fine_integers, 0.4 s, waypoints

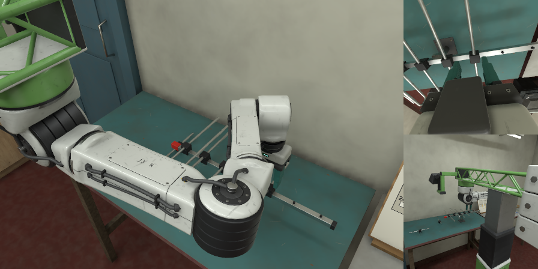R 701 -279 959, 1 0 -100, 2 -100 0, 50. Base. Camera 124 -540 1656, 58 49 -65, 60 -80 -5
70085,-27888,95892,-31414,-329,-86,5031,0,0,0

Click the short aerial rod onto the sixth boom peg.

70380,-13498,99375,-30911,-5723,-43,5031,0,2,-1
